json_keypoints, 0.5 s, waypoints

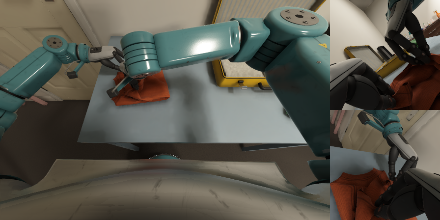R 454 119 58, 0 0 -100, 82 57 0, 0, tips 15 38 125, 22 50 126, 4 49 127. L 549 169 47, 3 -58 -81, -21 79 -58, 0, tips 15 -37 126, 22 -51 126, 4 -53 127. Base. Head 1 66. Camera 195 1 409, 41 0 -91, 1 -100 0
{"right": {"points": [453.9, 119.6, 178.4, 445.5, 113.6, 58.4, 462.0, 125.0, 58.4], "thumb": [14.8, 38.5, 125.5], "index": [22.4, 50.5, 125.8], "middle": [4.4, 49.4, 126.6]}, "left": {"points": [546.2, 239.6, 144.4, 547.4, 177.4, 41.3, 551.6, 161.6, 52.8], "thumb": [15.0, -37.3, 125.7], "index": [22.2, -51.4, 126.0], "middle": [4.0, -52.6, 126.6]}, "base": [0.0, 0.0, 0.000], "head": [0.011, 1.151]}

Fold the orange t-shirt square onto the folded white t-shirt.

{"right": {"points": [451.2, 124.3, 187.4, 442.9, 118.4, 67.4, 459.4, 129.8, 67.4], "thumb": [16.0, 52.8, 120.8], "index": [19.9, 42.6, 122.1], "middle": [4.8, 43.3, 123.2]}, "left": {"thumb": [16.7, -53.9, 120.2], "index": [20.6, -41.8, 122.3], "middle": [4.4, -46.6, 123.8]}, "base": [0.0, -0.2, 0.000]}
